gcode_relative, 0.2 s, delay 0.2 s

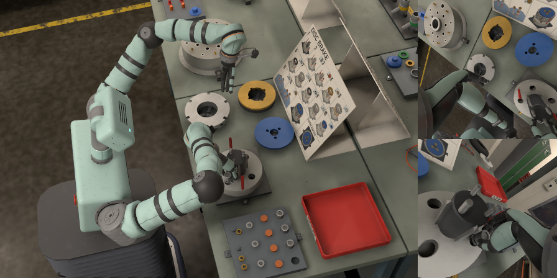R 457 -51 969, 0 0 -100, 70 -71 0, 17, tips 13 25 104, 18 55 105, 3 55 105. L 522 170 1148, -26 -68 -69, 4 -72 69, 81, tips 13 10 103, 18 -89 104, 3 -90 105. Base. Camera 281 -1041 2545, 8 59 -80, 97 -22 -7

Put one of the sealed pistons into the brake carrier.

T1 G91 G1 X1.2 Y-1.4 Z-0.6 A0.0 B0.0 C0.0 S2.9
